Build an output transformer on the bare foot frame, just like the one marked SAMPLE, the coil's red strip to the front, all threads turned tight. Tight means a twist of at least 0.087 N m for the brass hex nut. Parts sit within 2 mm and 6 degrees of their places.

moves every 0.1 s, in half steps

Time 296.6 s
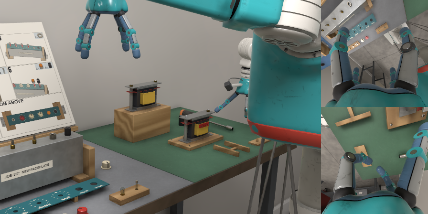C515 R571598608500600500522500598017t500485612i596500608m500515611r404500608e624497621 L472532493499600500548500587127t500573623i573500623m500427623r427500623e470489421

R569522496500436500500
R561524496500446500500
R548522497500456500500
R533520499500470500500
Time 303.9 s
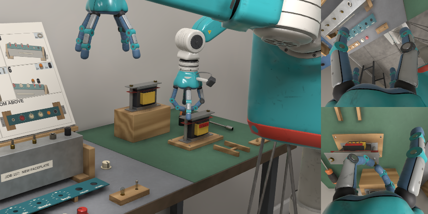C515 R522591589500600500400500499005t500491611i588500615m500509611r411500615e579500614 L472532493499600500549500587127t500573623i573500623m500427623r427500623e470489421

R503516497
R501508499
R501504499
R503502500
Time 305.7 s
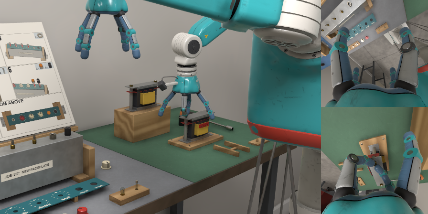C515 R521593589505600504532494595005t500491611i578500620m500510611r423500621e576502612 L472532493499600500549500587127t500573623i573500623m500427623r427500623e470489421

R501500499510618504500
R501500499510618504500
R501500499508616506500e493498496
R501500499510616507500
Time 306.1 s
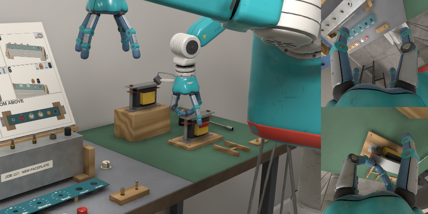C515 R521593589507600506593492535005t500491611i576500622m500510611r424500621e574501611 L472532493499600500549500587127t500573623i573500623m500427623r427500623e470489421

R501500499511616506500
R501500499513616507500
R501500499513618507500e492496494
R501500499513618507500
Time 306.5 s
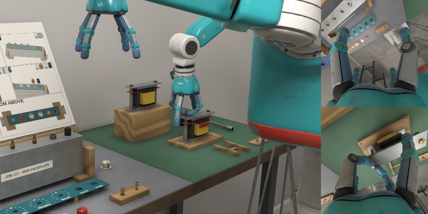C515 R522593589508599508591496459005t500491611i576500622m500510611r424500621e573501610 L472532493499600500548500587127t500573623i573500623m500427623r427500623e470489421

R500500497514616509500
R500500497516616510500
R500500497514616511500e492498494
R500502500514616511500t500505496m500492494r501500501
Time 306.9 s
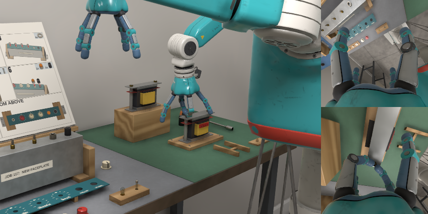C515 R522593589510599511516509402005t500491611i576500622m500509611r424500621e571501609 L472532493499600500548500587127t500573623i573500623m500427623r427500623e470489421

R500502500516616510500t500502499m500497499r501500500
R500500500516608510500t500499500m500501501r500500499
R500500500510566507500t500498500m500503501r499500500
R500500500503524503500t500496500m500504501r499500500
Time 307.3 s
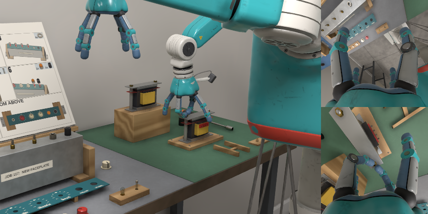C515 R522594589512598512447517417007t500490611i576500622m500510611r424500621e570501608 L472533493499600500548500587127t500573623i573500623m500427623r427500623e470489421

Rt500495500m500505500
Ri504500498r497500498
Ri511500494r489500494
Ri514500491m500501500r486500492
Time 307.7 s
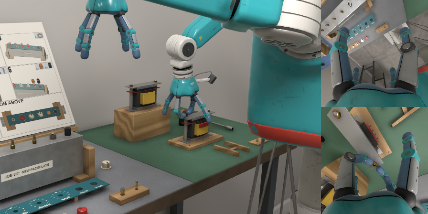C515 R522594589512599512445517418016t500485611i580500620m500514611r420500619e570501608 L472532493499600500548500587127t500573623i573500623m500427623r427500623e470489421

Ri514500491r488500493
Rr491500493
R501498499500492500500i507500494r494500495
R503498500496450493500
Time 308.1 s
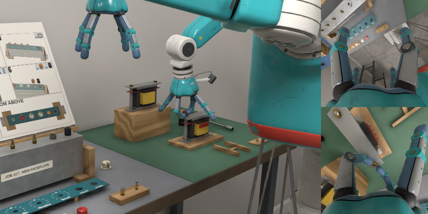C515 R521594589512599512447517417016t500485611i593500611m500515611r408500612e570501608 L472532493499600500548500587127t500573623i573500623m500427623r427500623e470489421

R503496500490406487500i503500497e499496499
R501496499487388487500
R501498499486386486500
R501498499487386484500
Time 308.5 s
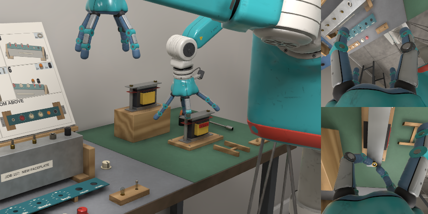C515 R522594589512598513522510403016t500485611i596500609m500515611r408500612e570501608 L472532493499600500548500587127t500573623i573500623m500427623r427500623e470489421

R501496499487384484500
R501496499487384484500e499496499
R503498500487386484500
R501498499484386484500
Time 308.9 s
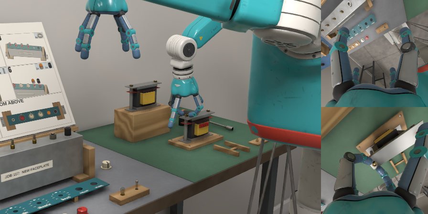C515 R522594589512598514589495455016t500485611i596500609m500515611r408500612e570501608 L472533493499600500549500587127t500573623i573500623m500427623r427500623e470489421

R501498499484384484500
R501496501487384484500
R503496500487386484500
R501498499484386484500e499494499
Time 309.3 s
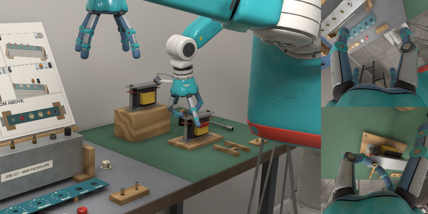C515 R522594589512598513590484540016t500485611i596500609m500515611r408500612e570502608 L472532493499600500548500587127t500573623i573500623m500427623r427500623e470489421

R501498499484384484500
R501496499487384484500
R501498499487384484500
R501498499484384484500
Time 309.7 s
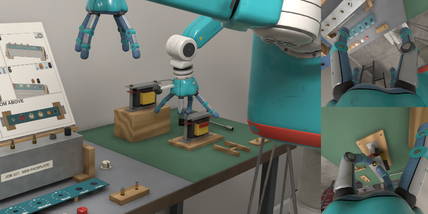C515 R522594589512598513524484596016t500485611i596500609m500515611r408500612e570501608 L472533493499600500548500587127t500573623i573500623m500427623r427500623e470489421

R501498499484386484500
R503496500487386484500
R503496500487384484500
R501496499486384486500
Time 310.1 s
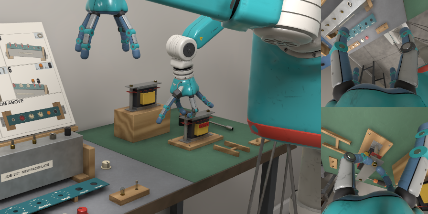C515 R522594589512598513440496580016t500485611i596500609m500515611r408500612e570502609 L472532493499600500548500587127t500573623i573500623m500427623r427500623e470489421

R500498500484386484500t500504500m500496500r496500497e499496499
R501498501487386484500t500505500m500495500
R501496499489392486500t500505500m500495500
R503496497493432490500t500505500m500495500
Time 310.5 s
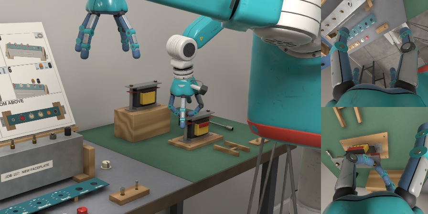C515 R522594589512598513401511508008t500489611i596500609m500511611r405500609e570502608 L472532493499600500549500587127t500573623i573500623m500427623r427500623e470489421

R501498499497484497500t500500499m500495500
R500498500506546506500t500501499m500498498
R500500500510592513500t500504497i498500502m500494495r502500502
R503500500513612516500m500495495r503500503
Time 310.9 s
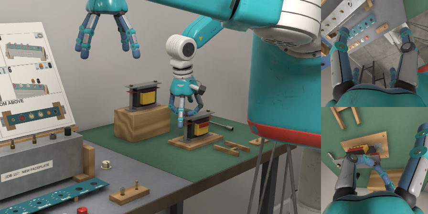C515 R521594589512598513403509523006t500490611i596500609m500509612r404500609e570502609 L472532493499600500549500587127t500573623i573500623m500427623r427500623e470489421

R503498500514616517500i496500503r504500503e499496499
R501500499516616516500i495500504m500494496
R501500499514616514500i495500504m500493495r503500502
R500500500514616517500t500504498i496500503m500492494r505500504
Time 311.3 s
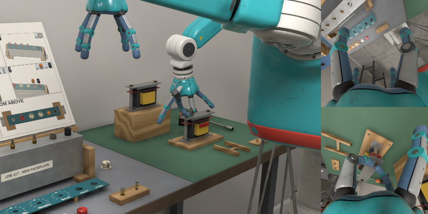C515 R522594589512598513465492593005t500491610i591500613m500510611r409500612e570502608 L472532493499600500549500587127t500573623i573500623m500427623r427500623e470489421

R501500501514616517500i495500504m500491493r505500504e500498500
R503500500513614516500t500505497i494500504m500490493r506500504
R503500500514614514500i494500504m500489492
R503500500516616516500t500506496m500488491r504500502
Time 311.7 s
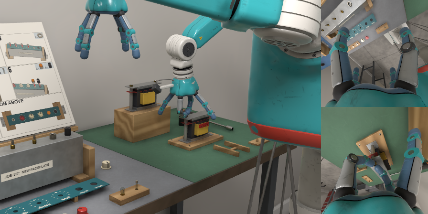C515 R522594589512598513550483585005t500491610i585500617m500510611r415500617e570502608 L472533493499600500548500587127t500573623i573500623m500427623r427500623e470489421

R503500500514616517500i495500503m500487490r505500503e499496499
R503500500514616517500t500507496r506500503
R503500500514616514500
R501500499514614514500i497500502r505500502
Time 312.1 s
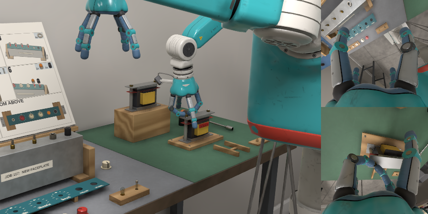C515 R522594589512598513598486513005t500491611i580500620m500510611r421500620e570501608 L472532493499600500548500587127t500573623i573500623m500427623r427500623e470489421

R501500499514614517500
R501500499514614517500
R501500499514616517500e499496499
R501500499514616517500t500507495i501500499m500487490r501500501
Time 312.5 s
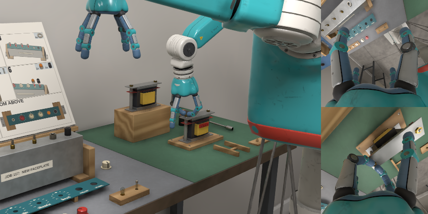C515 R522594589512598513574500432005t500491611i578500621m500510611r423500621e570501608 L472532493499600500549500587127t500573623i573500623m500427623r427500623e470489421

R501500499514616514500
R501500499513616516500
R500500500514614517500t500506496i499500500m500490493e499496499
R500500500516614516500t500502498i499500501m500496498
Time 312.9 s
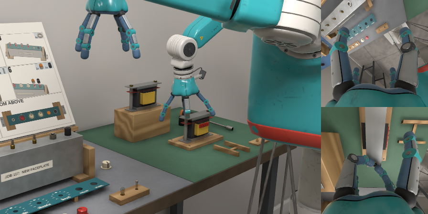C515 R522594589512598513495514401005t500491611i579500620m500509610r424500622e570501608 L472532493499600500549500587127t500573623i573500623m500427623r427500623e470489421

R500500500514608514500t500499500m500501500
R500500500507568510500t500498500m500502500r499500500
Rt500496500m500504500
Rt500496500m500505500
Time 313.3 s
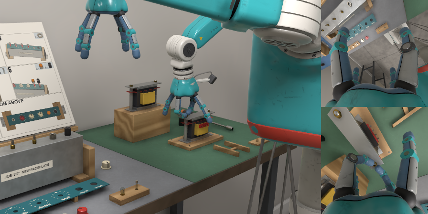C515 R522594589512598513446517418009t500489611i578500621m500511610r423500622e570501608 L472532493499600500549500587127t500573623i573500623m500427623r427500623e470489421

R501498499500500500500t500497500i503500498m500503501r497500498
Rt500498500i510500493m500502501r491500495
Ri512500492r489500494
Ri513500491r489500493
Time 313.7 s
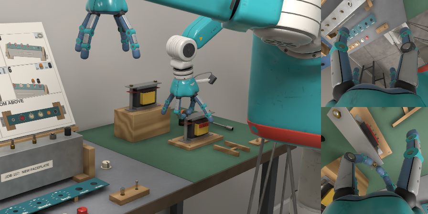C515 R522594589512598513446517418015t500486611i583500618m500514611r418500619e570501608 L472532493499600500548500587127t500573623i573500623m500427623r427500623e470489421

Ri509500493r492500494
R501496499499492499500i506500495
R503496500494452494500r496500497
R503496500489408489500
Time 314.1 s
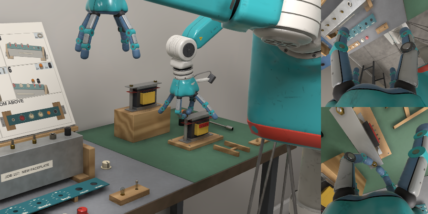C515 R522594589512598513459517410015t500485611i595500610m500514611r411500614e570501608 L472532493499600500548500587127t500573623i573500623m500427623r427500623e470489421

R501496499487388484500i502500499r496500496
R501496499486386483500r497500497e499498499
R501498499484386484500r497500497
R500498500486384486500r495500496
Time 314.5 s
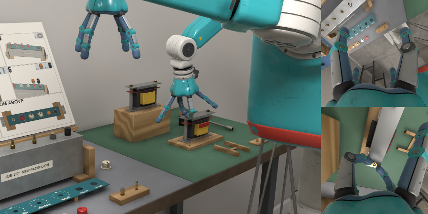C515 R522594589513598513533508406015t500485611i596500608m500514611r409500613e570501608 L472533493499600500549500587127t500573623i573500623m500427623r427500623e470489421

R503498500486384486500
R501496499486384486500
R501496499486386486500e499496499
R503498500487386484500
